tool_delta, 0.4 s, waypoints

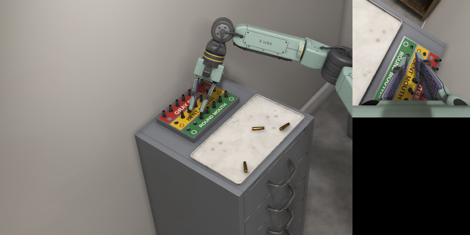R -50 1133 1265, -38 85 -37, -92 -28 29, 19. Base. Camera 1998, -7 68 73, 99 10 0

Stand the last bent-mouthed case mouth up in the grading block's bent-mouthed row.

R508434480530476429500 B500500500
